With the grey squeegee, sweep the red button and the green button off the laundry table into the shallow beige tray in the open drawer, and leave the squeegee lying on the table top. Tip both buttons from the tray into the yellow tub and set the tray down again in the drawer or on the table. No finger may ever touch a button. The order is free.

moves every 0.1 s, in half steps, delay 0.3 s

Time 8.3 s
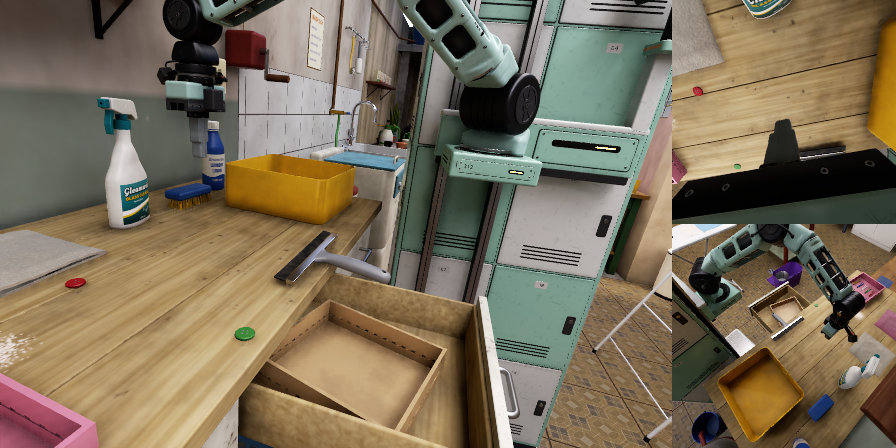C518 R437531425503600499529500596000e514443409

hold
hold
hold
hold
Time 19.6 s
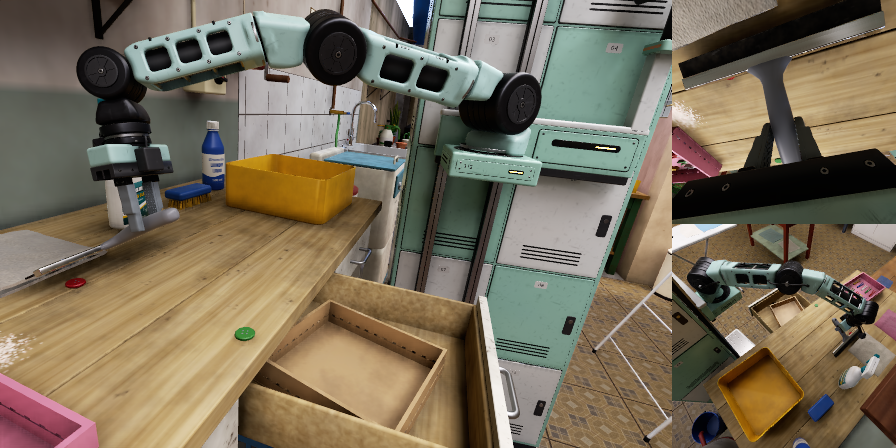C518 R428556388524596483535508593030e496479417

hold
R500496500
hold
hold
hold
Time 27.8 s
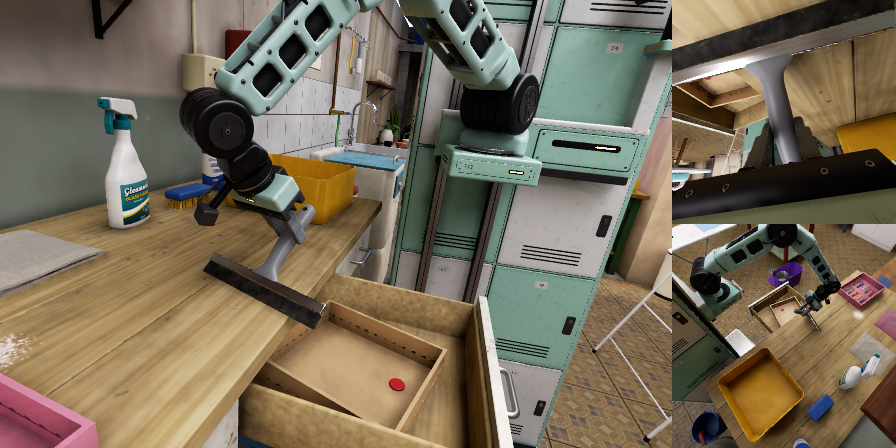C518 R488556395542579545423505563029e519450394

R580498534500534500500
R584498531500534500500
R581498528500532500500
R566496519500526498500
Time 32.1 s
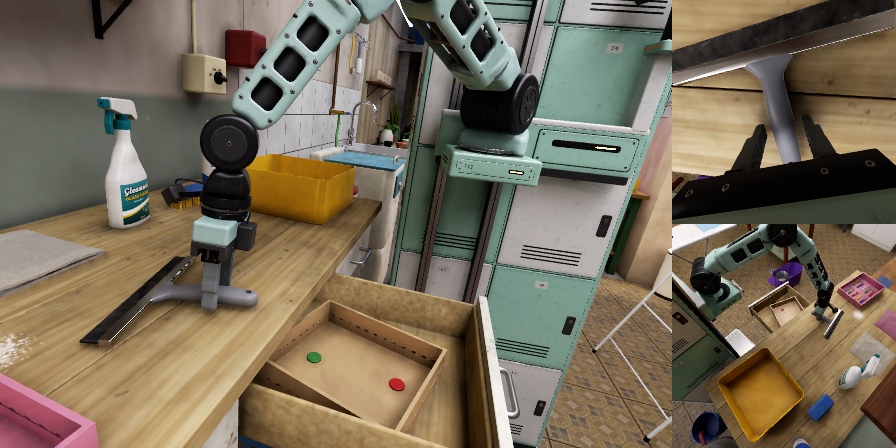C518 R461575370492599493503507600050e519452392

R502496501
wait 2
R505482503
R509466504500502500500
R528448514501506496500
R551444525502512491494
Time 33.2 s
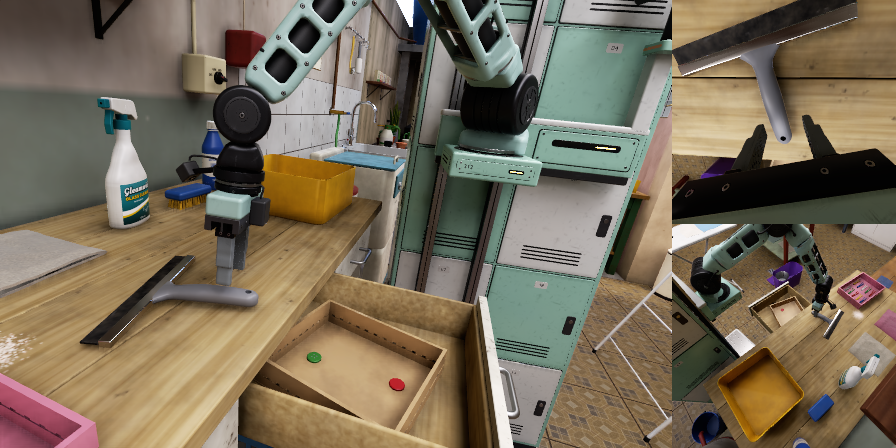C518 R468565374495600494509506599050e524443394

R609502552499526480500
R607502553497526480500
R607502551497524480500
R606504549496524482500
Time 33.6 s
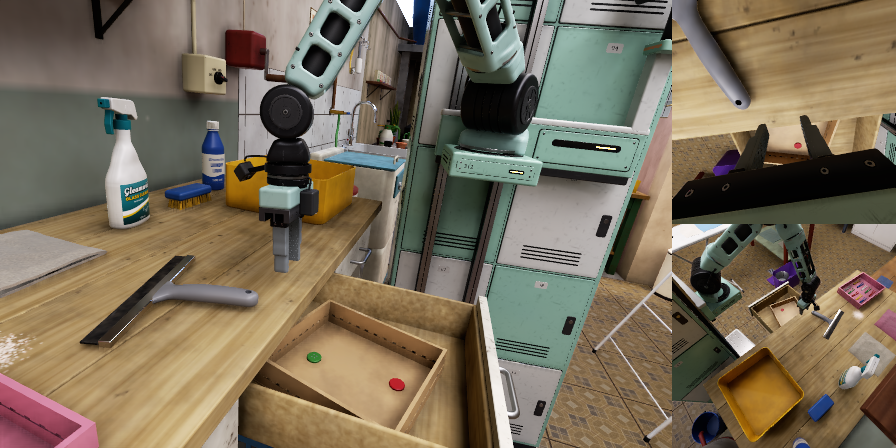C518 R489564384507600494526504596044e529434398

R605518545496524482500
R600534540496522482500
R587560531497518486500
R570578518496512491500
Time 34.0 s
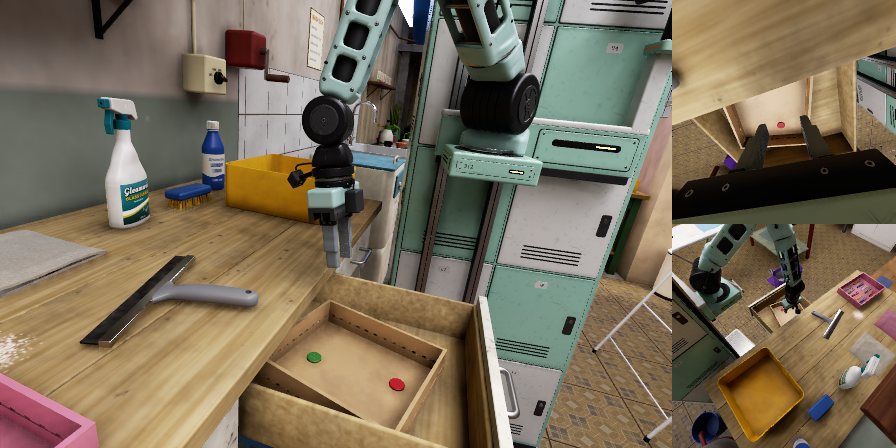C518 R510565394518598489543502590044e529428405

R551590506497508495500
R533586498
R517568494
R511544495
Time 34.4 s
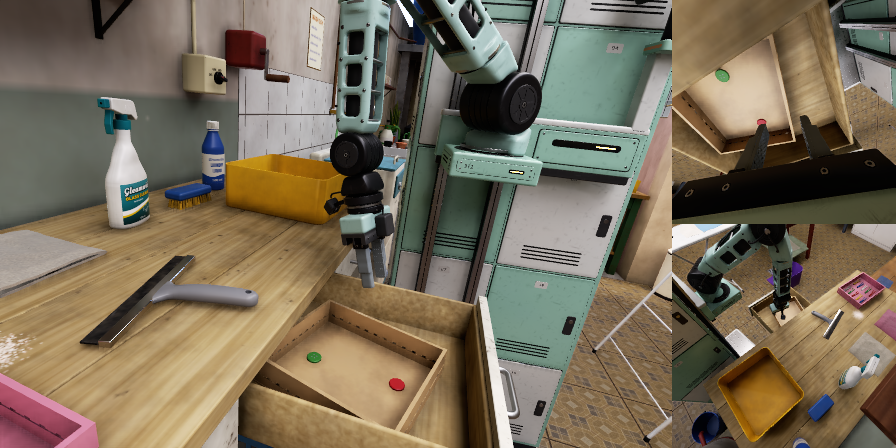C518 R527579399525595484554500584044e515435416

R505522497500500500500
hold
hold
hold
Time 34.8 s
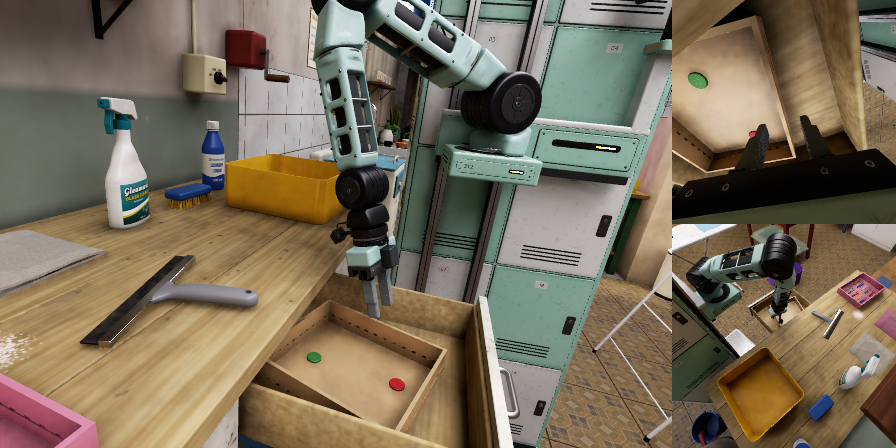C518 R530591398526595483554500584044e500453428

R504510499
R509524496
R513540493
R515544492
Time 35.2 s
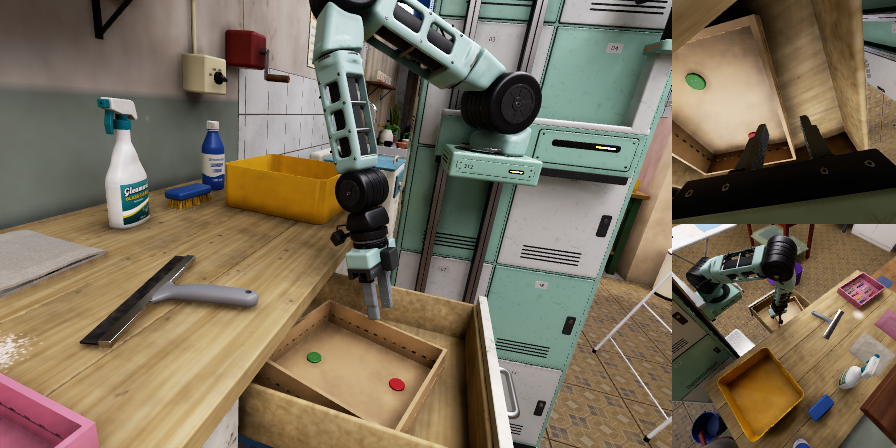C518 R530592398526595483554500584044e499455428

R513542493
R511534495
R505520497
hold
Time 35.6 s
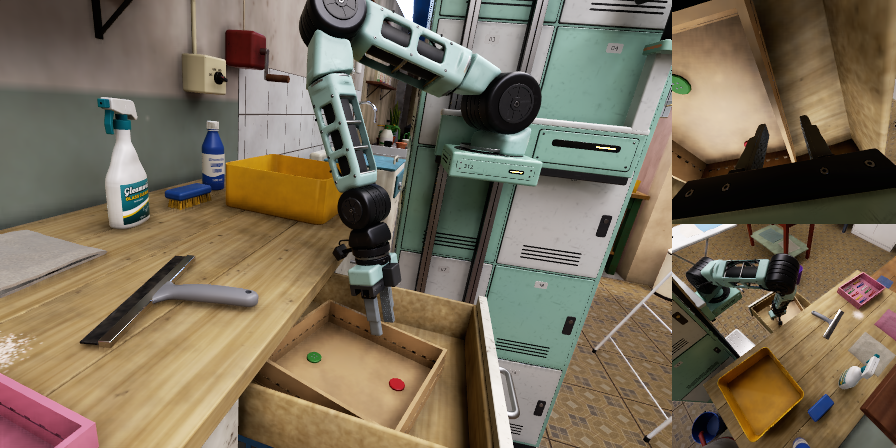C518 R532600397526595484554500584044e495465432

hold
R502496501500500500460
R502498501500500500460
R502498501500500500460
hold
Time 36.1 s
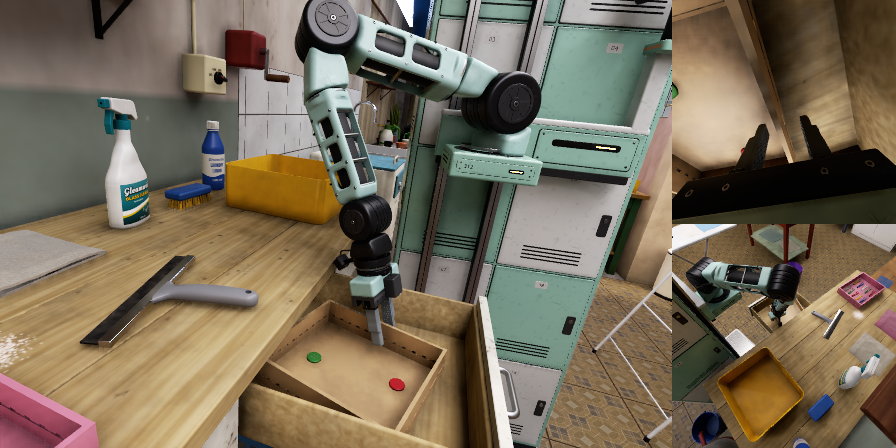C518 R533604396526595483554500584044e493471433

R502498500500500500460
hold
hold
R502498501
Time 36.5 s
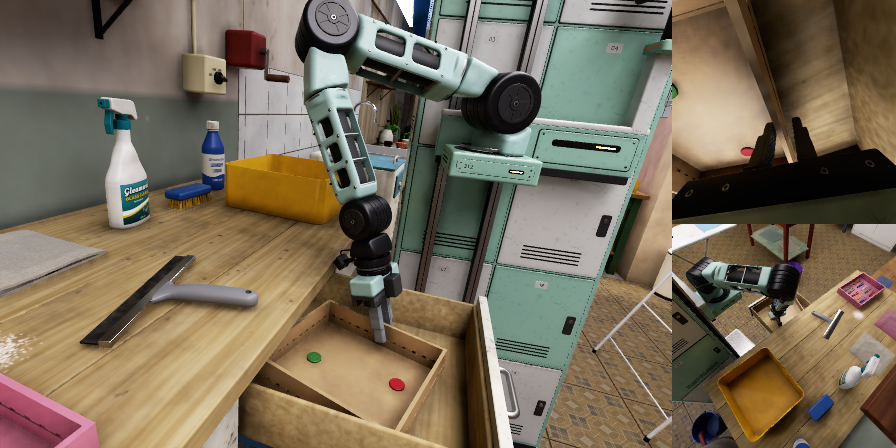C518 R533604396526595483554500584009e493471433

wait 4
R506496501500494500500
R511492502500488500500
R517488502500480500500
R521486501500474500500
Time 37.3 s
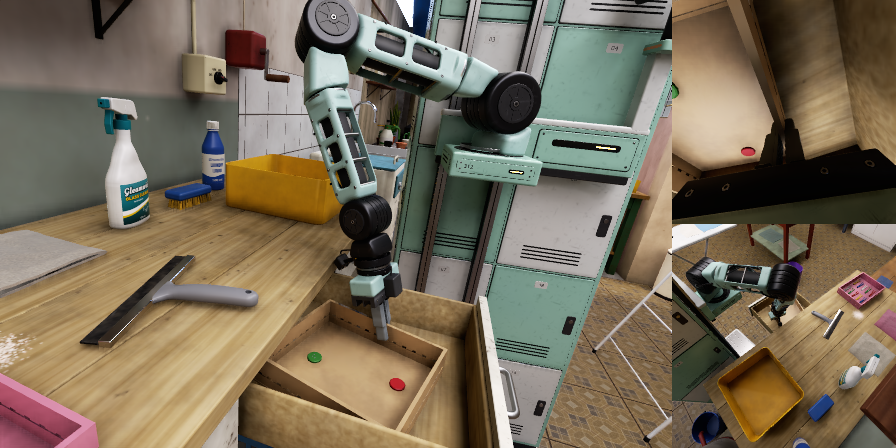C518 R533604396526595483554500584005e493471433

R525480500498470500500
R522468499498470500500
R515438501500480502500
R508406500
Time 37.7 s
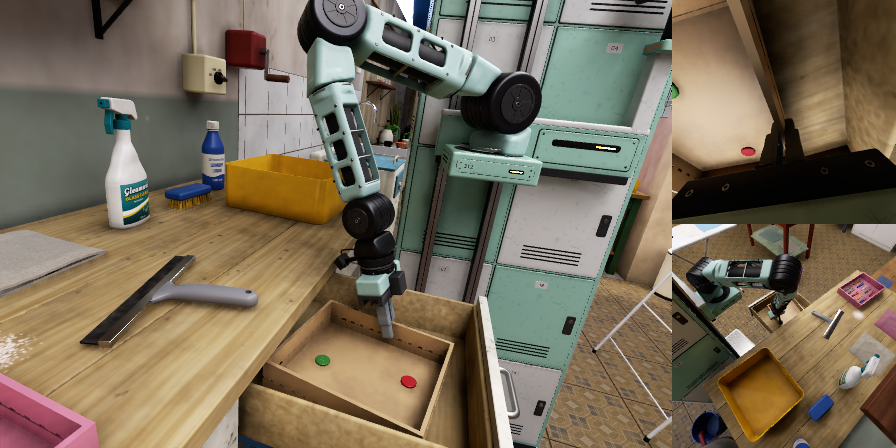C518 R536602396528595487543499590005e496467425

R504386499
R502382500
R500384502
R494384510500502502500
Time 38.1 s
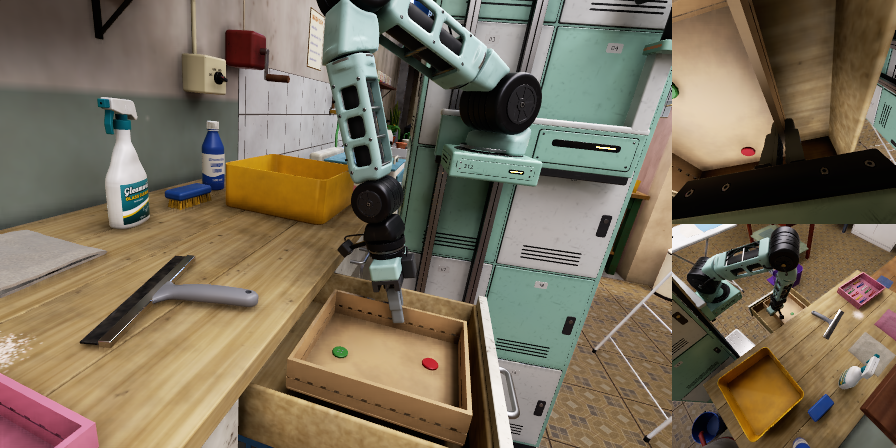C518 R539591396529595491530500595005e505452414

R480394527505506505500
R464404546508510508500
R451420561513516511500
R443428571516518515500
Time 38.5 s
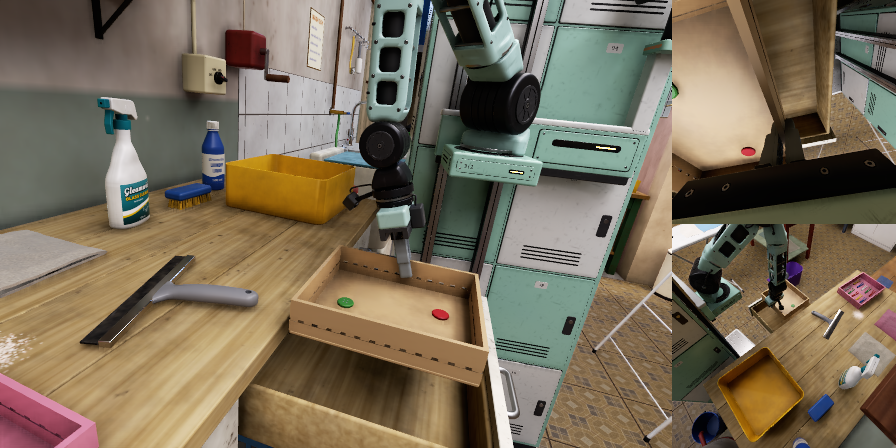C518 R538567396529595491531500595005e529426407

R440432578518520516500
R439432580521520518500
R443432581521520518500
R446432583522520515500
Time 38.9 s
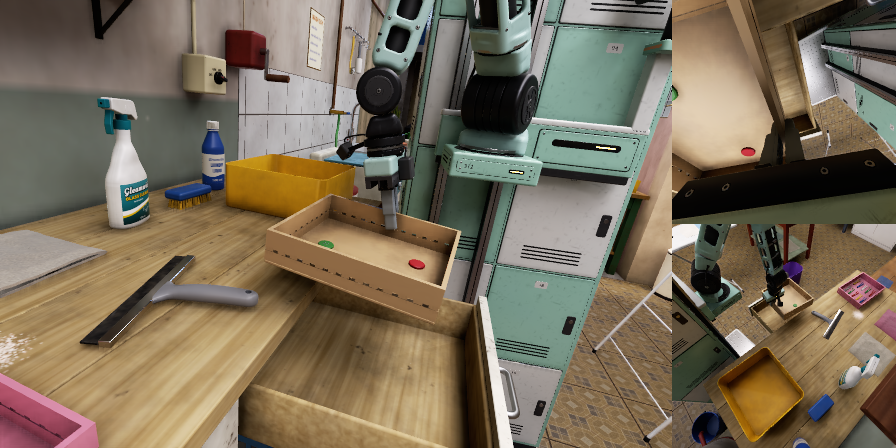C518 R529550407521598496540495591005e547413412

R451430586524522515500
R453428587526522514500
R458426592527522516500
R463424593528522516500
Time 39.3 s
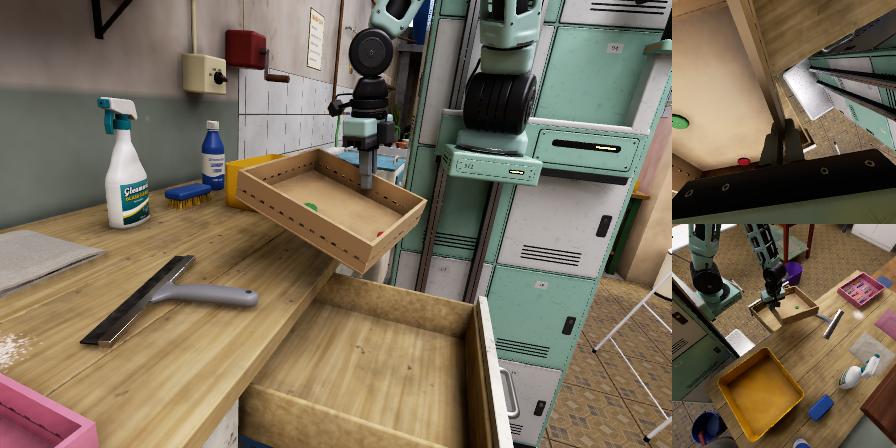C518 R518536424511599508554488583005e558406417

R471426593530522513500e533494502
R478426596532522513500
R484430598534522512500
R489434601533522511500
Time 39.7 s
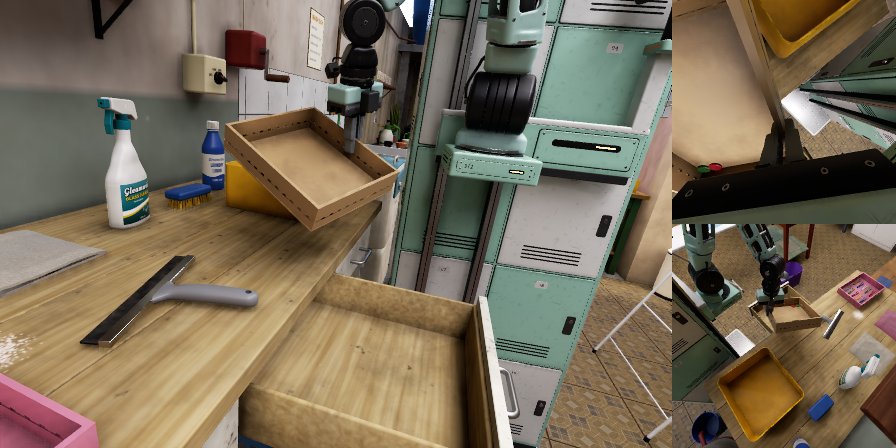C518 R509521441504597524568480571005e566402422

R494442606535522508500
R500448611535522508500
R507454614535522508500
R509460617534520506500
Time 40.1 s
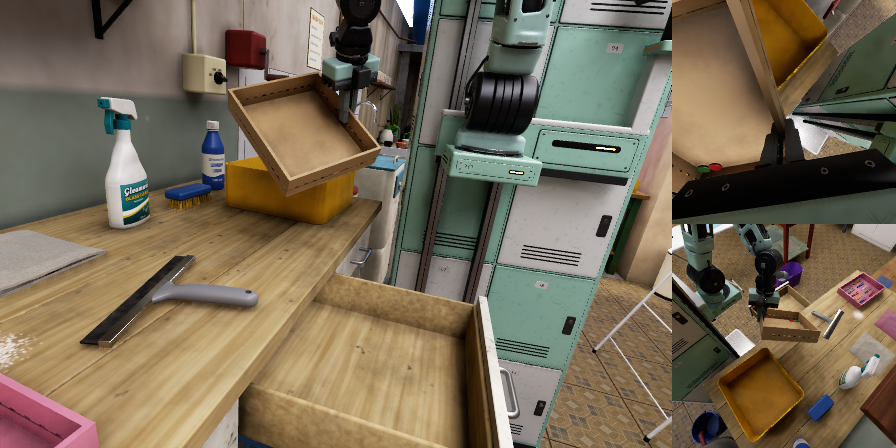C518 R506508461503590544580472553005e570402421

R514466620536520504500
R514472620535520502500e421544455
R518476619535520502500e407550465
R519482621535518500500e395558474
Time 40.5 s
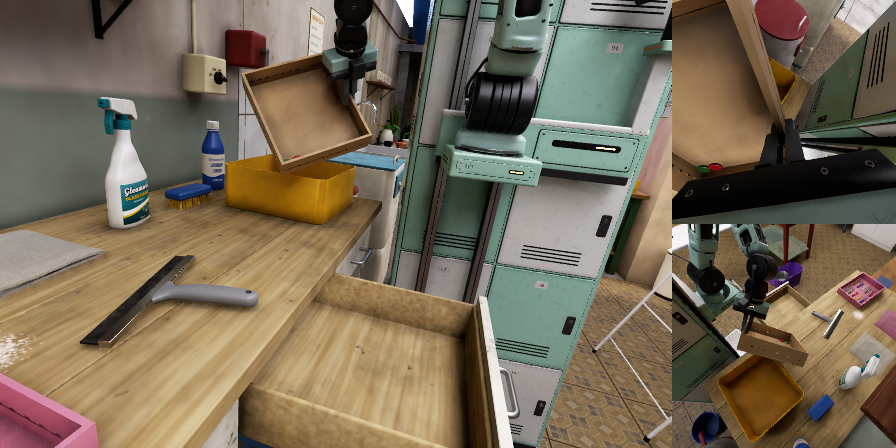C518 R507499483507578562588465533005e565406412

R521486614533518498500
R519490605528516497500
R515494579520510497500
R509496553514506499500
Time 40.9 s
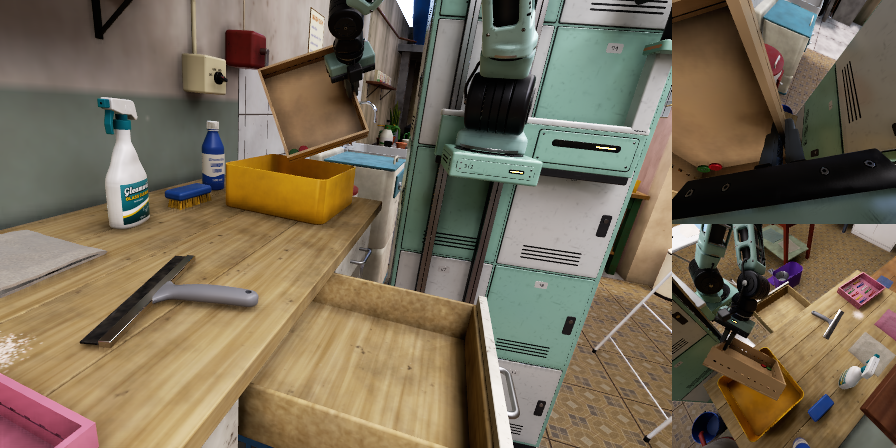C518 R511494507517561577591461511005e548416405

R505498528508502500500
hold
hold
hold
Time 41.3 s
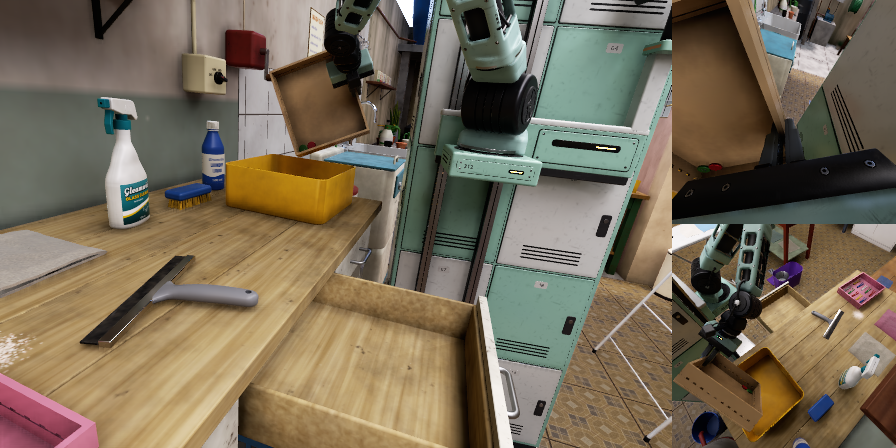C518 R514492523526549583591458496005e531426405

hold
hold
R502500500
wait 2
R502500501
hold
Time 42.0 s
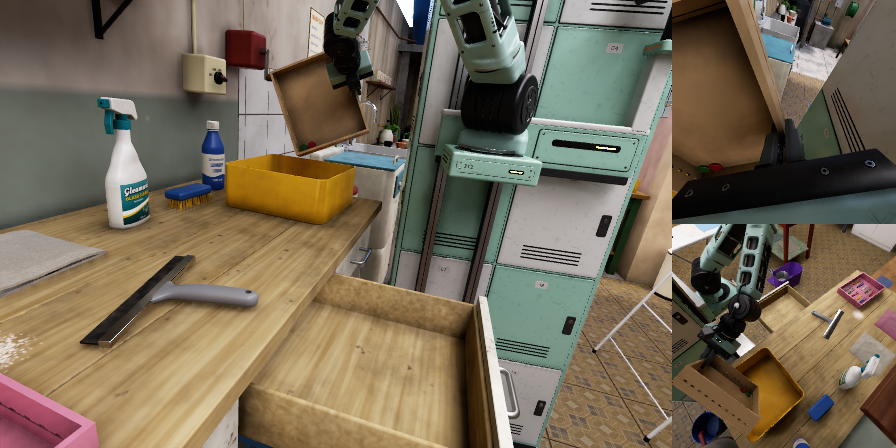C518 R514493525526547584591458496005e530428405

hold
R502498491506500501500
R500500482512500499500
R496502464522500497500
R495504452530500497500
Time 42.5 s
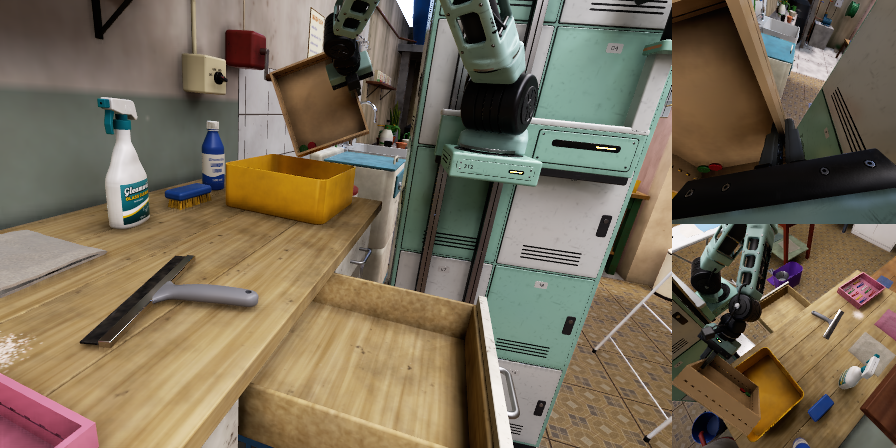C518 R514493525526547584591458496005e529428405

R494506442536500496500
R494508442536500496500
R492512440536500496500e512618421
R494514440536500496500
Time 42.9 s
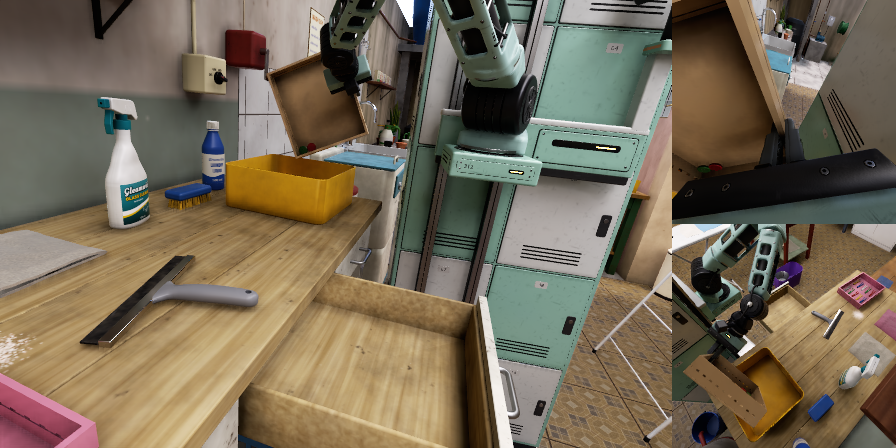C518 R513494518526535590590458490005e527440393

R494518440538502495500
R494522442535502494500
R492526442535500494500
R496526448532500496500
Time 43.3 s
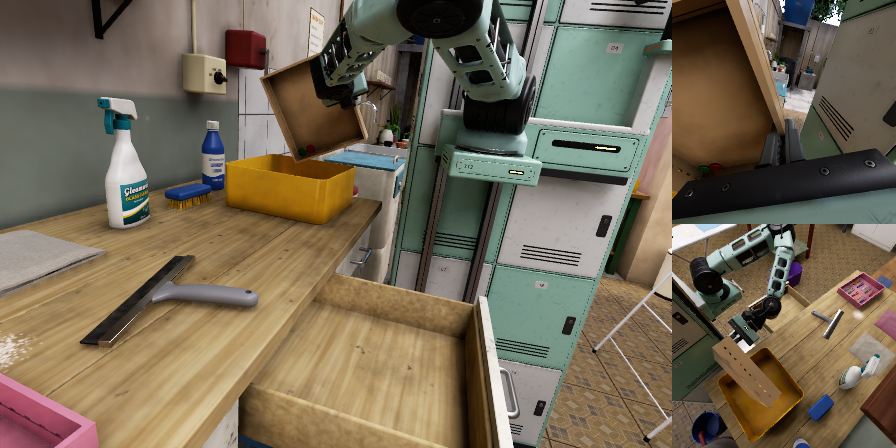C518 R511496506527510596589459479005e529465376

R497522460526500498500
R498514474518500498500
R499508486
R501502496
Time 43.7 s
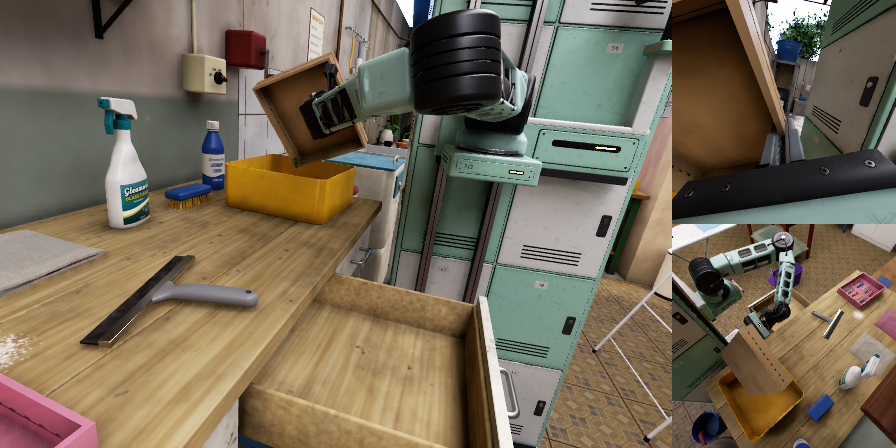C518 R509501494527485595587462469005e535489367

hold
hold
hold
hold
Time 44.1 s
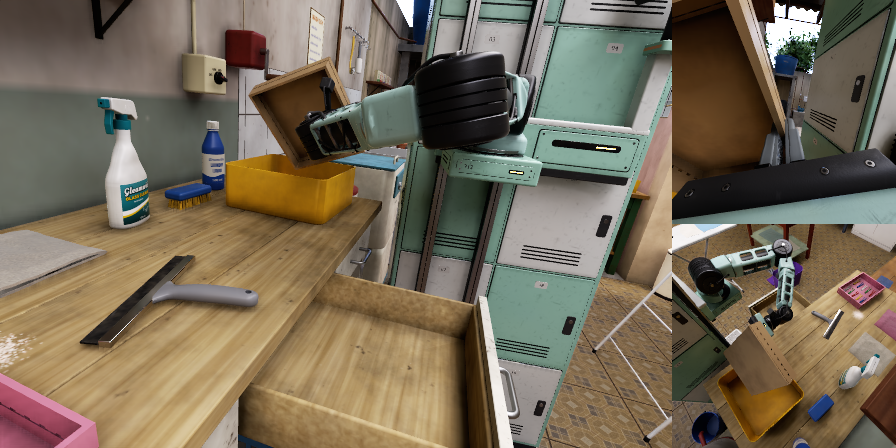C518 R508504490527477594587463466005e538497366

R503496503
hold
hold
hold
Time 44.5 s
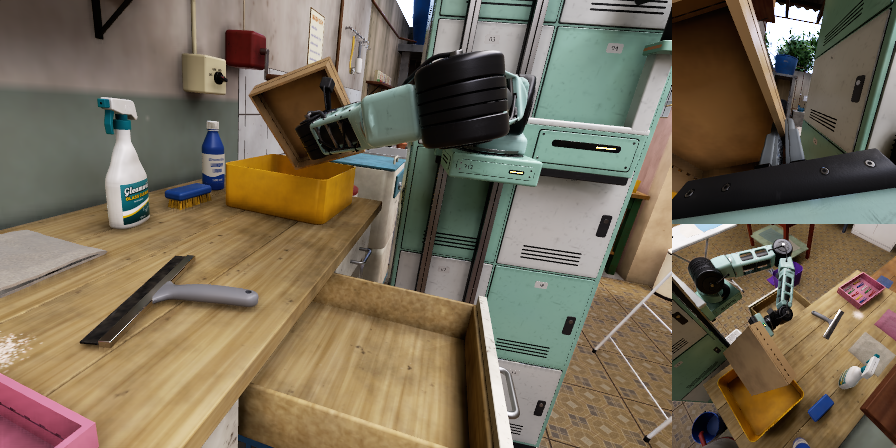C518 R509504490527477594587463466005e538496366

R505492511496500501500
R508482523488500503500
R510468541477500506500
R510458551469500507500
R510456551463502507500
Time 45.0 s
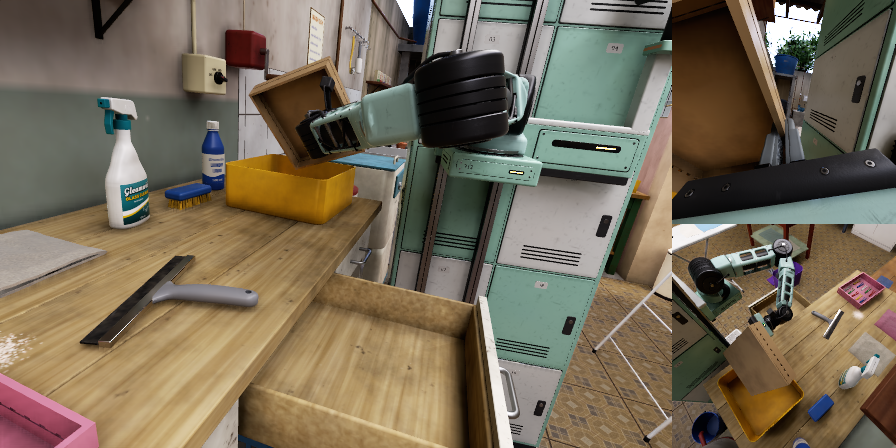C518 R509503491527478594587463466005e537496366

R505460540461502507500
R501470520461504507500e506346550
R494478501461506507500e519356553
R489490480461510509500e528372555
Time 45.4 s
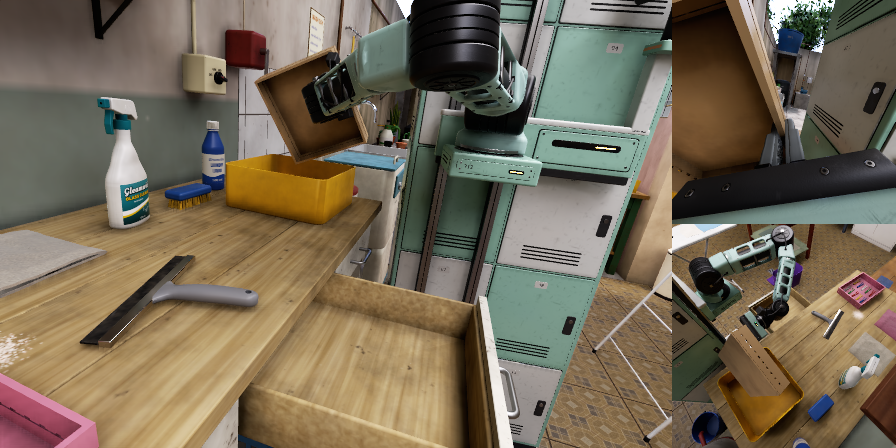C518 R510496499528498596588460474005e533475370

R485498464461510509500
R483506455463510509500
R484508450463512511500
R483512446462512511500
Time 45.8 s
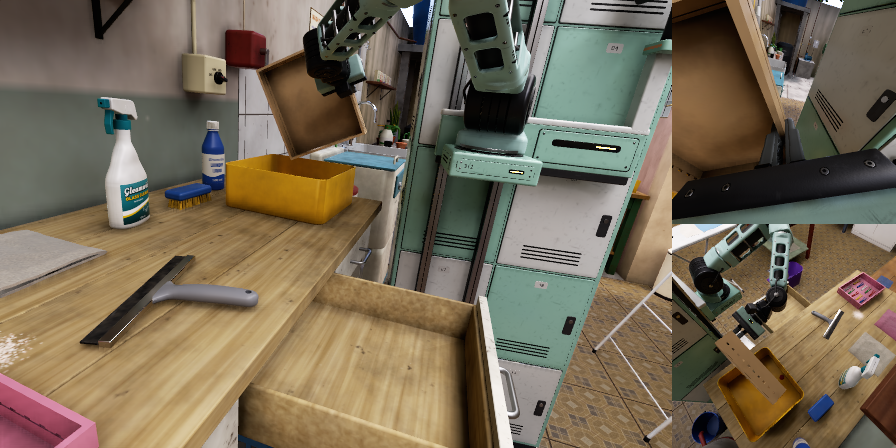C518 R509492500532527591589458482005e536446381

R483514446460512514500
R481516447460512514500
R481518447462512513500
R482522443464512515500
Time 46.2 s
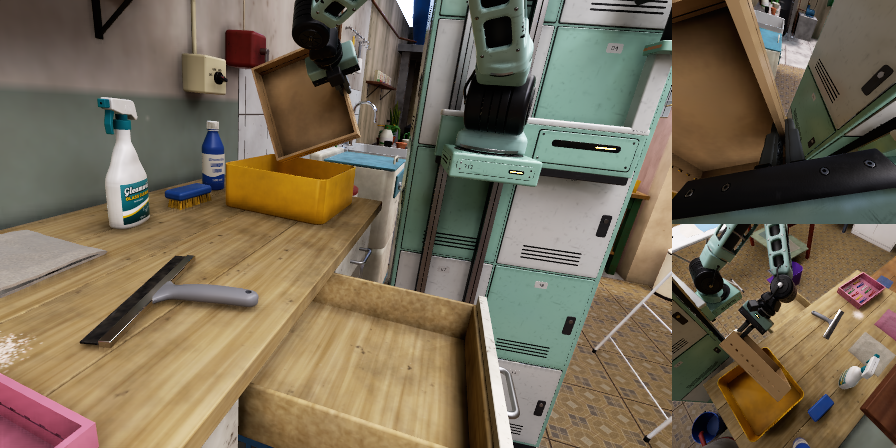C518 R505494490536551578590459486005e542430391

R482526441462512515500
R482530441462512515500
R480534441463512517500
R479538439463512519500
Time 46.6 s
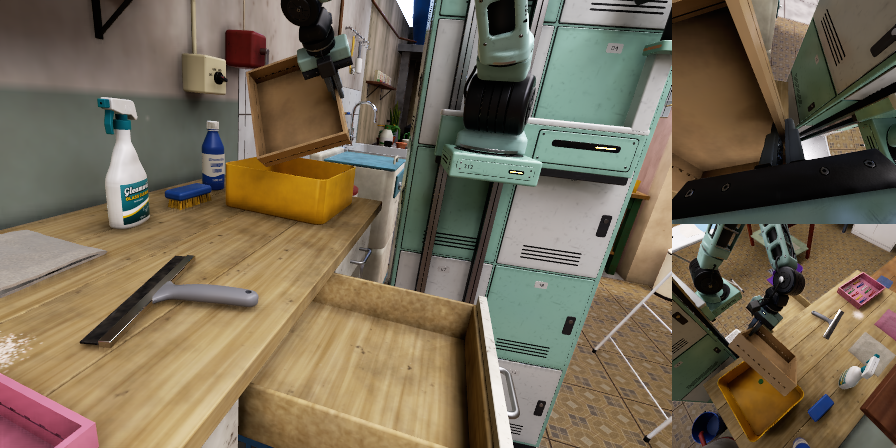C518 R501498479535573558593464489005e545420400

R479540439463512519500
R479546437465512519500
R476552436465512519500
R476558434466512520500
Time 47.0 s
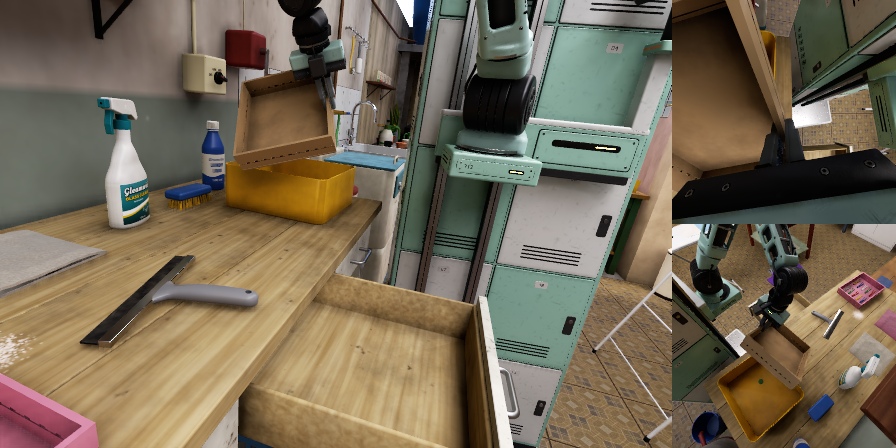C518 R496505466530589534595471490005e545415408

R476560434464512523500
R476564434464510523500
R474568434466510522500
R474578434468512522500
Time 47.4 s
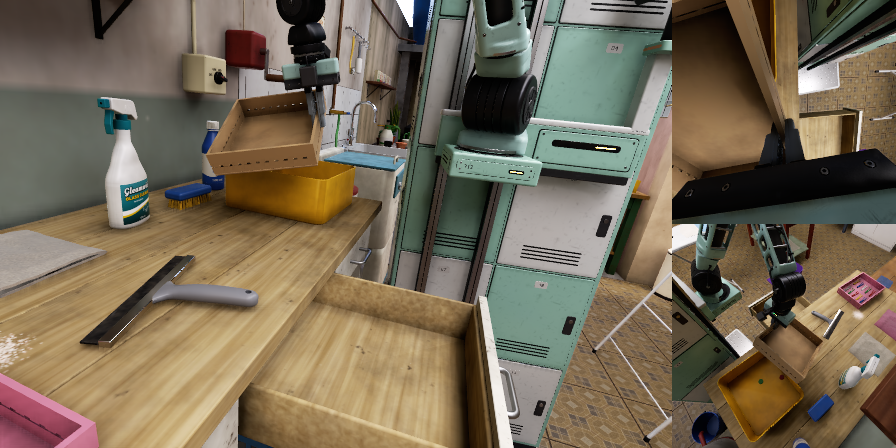C518 R491515453521597509597481488005e544414413

R475588438470512522500
R480600449474510521500
R485606462481506517500
R491614478488504511500
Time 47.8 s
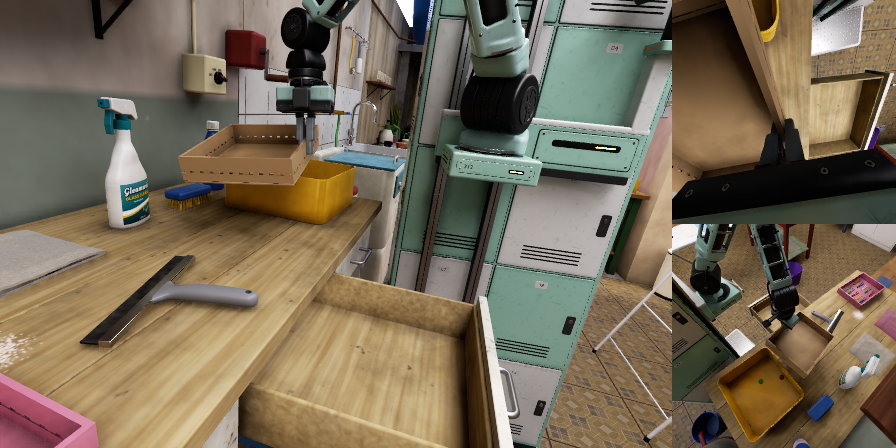C518 R486530439506599485598492484005e538415418

R497612488
R501598498
R502578500e448560496
R502554501e464546496
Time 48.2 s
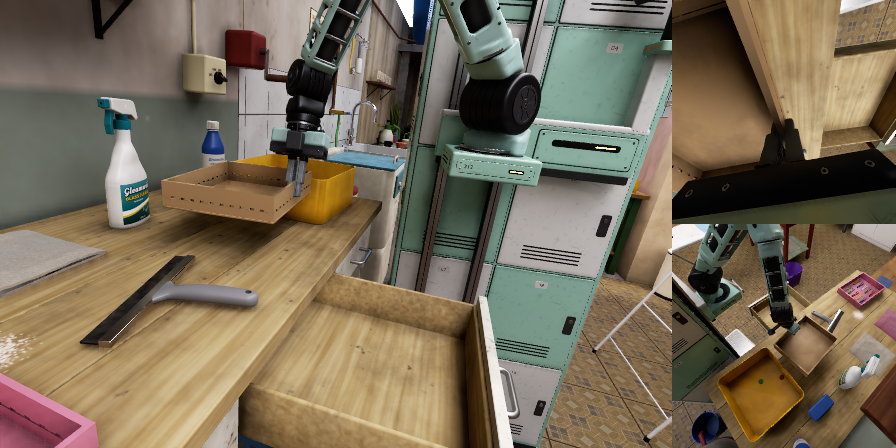C518 R482551430494595471598499479005e524423422

R504536501498500500540e475532498
R502518501498500500540e488516501
R500504502500500502540
R502500500500500500540
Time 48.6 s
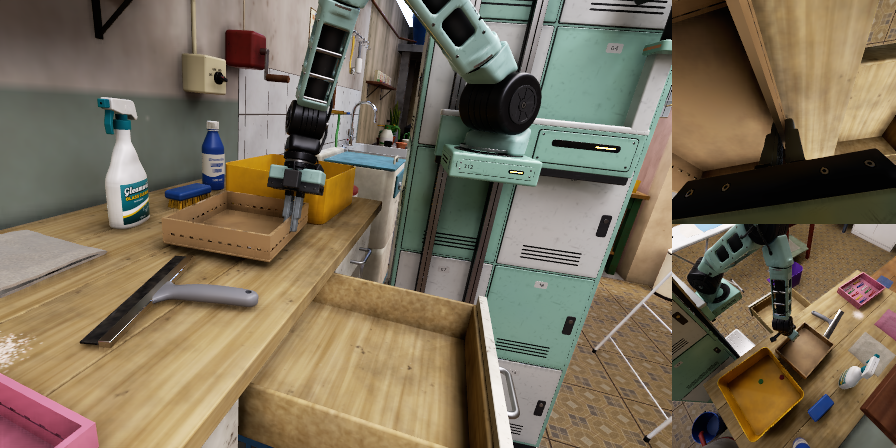C518 R481568430494595470598500479005e513435421

R502498501500500500515
hold
hold
hold
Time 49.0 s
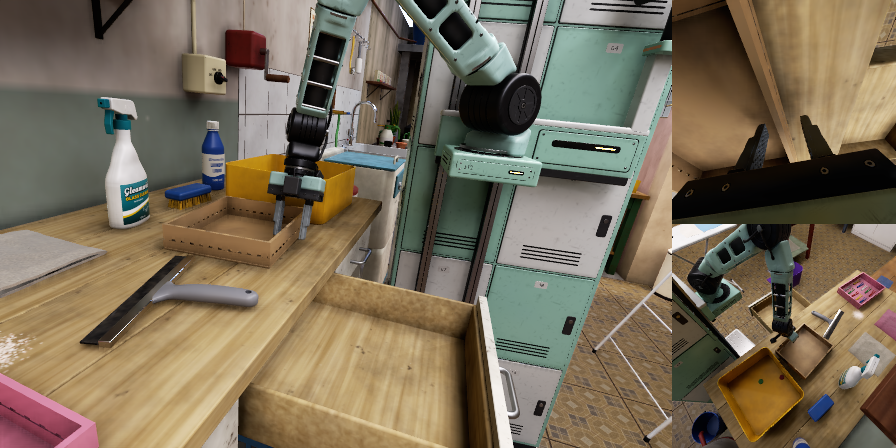C518 R481570430493595470598500479045e512437421

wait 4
R502498500
hold
hold
R502498500
hold
hold
R503484505500500500540
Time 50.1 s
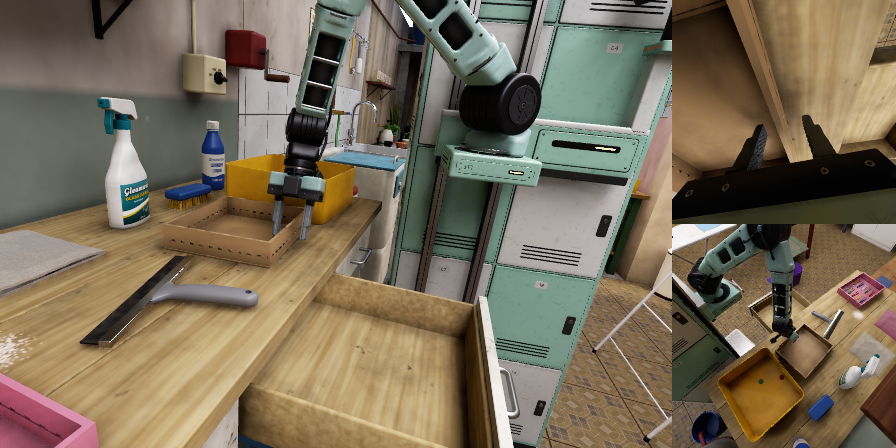C518 R481570430494595470598500479050e511438421

R505466511500500500540
R507440521500500500540
R507420529502500500540
R508406541510500498520
R508400552518500496500
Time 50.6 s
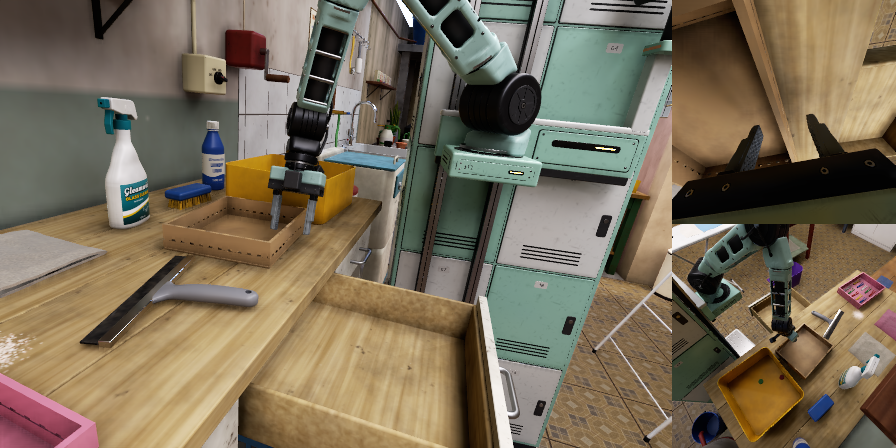C518 R482566431494595470598500479077e513435422

R510402557523500494500
R509404564528500495500
R509408562528500495500
R508416558525500494500e548478470
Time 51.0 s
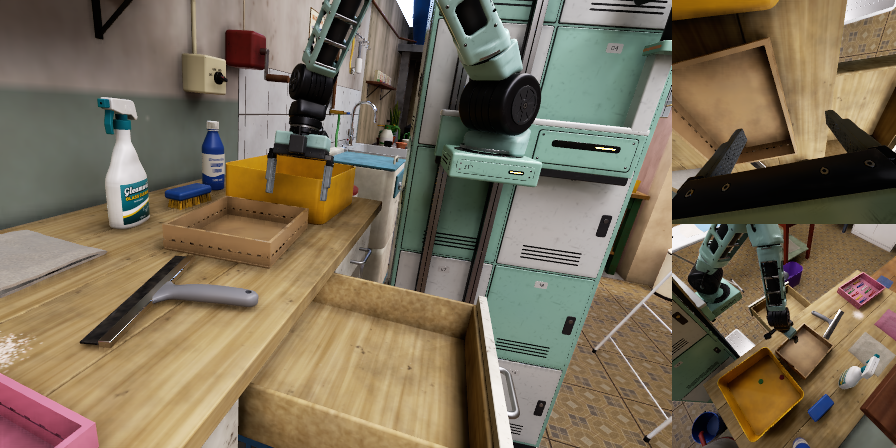C518 R483548440495597478598500479110e524423423

R504436544519500495500e531488474
R503458530514500497500e521494483
R502478516508500498500e510498491
R503492505e503500495
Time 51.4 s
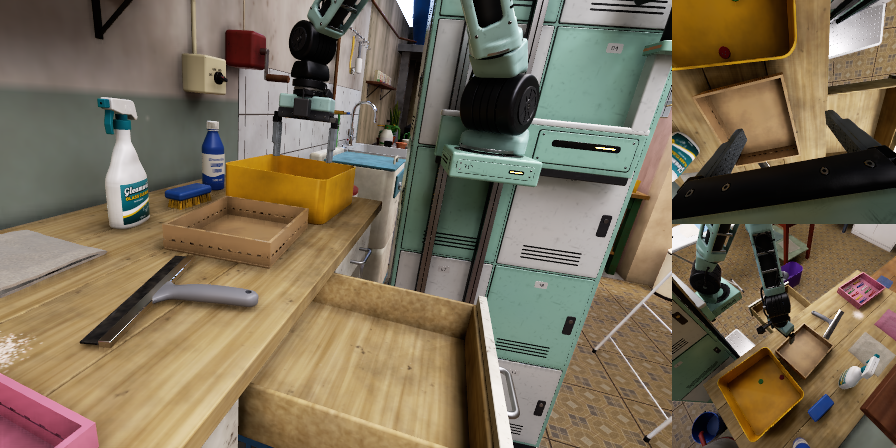C518 R484530452499600495598500479110e537415419

hold
hold
hold
hold
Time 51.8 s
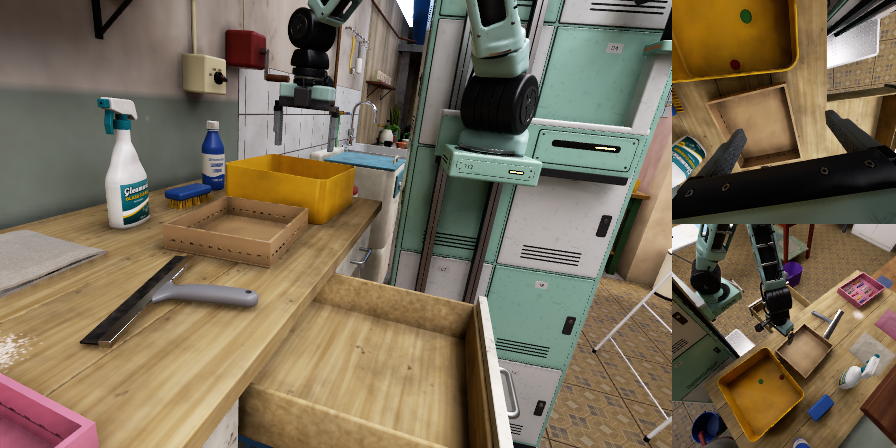C518 R484526454500600500598500479110e540414417

hold
hold
hold
hold
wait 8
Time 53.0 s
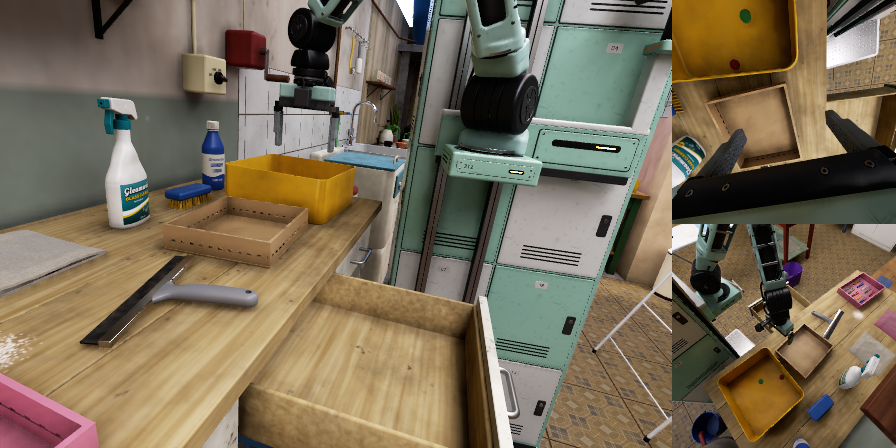C518 R484526454500600500598500479110e540414417

hold
hold
hold
hold
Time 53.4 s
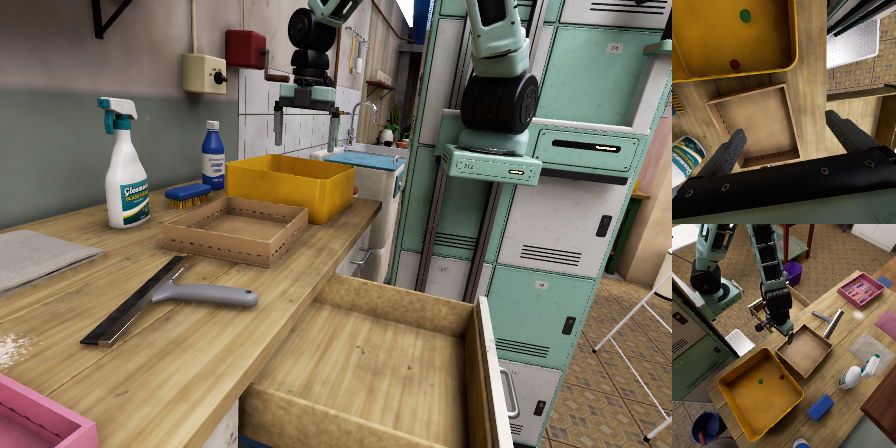C518 R484526454500600500598500479110e540414417

done
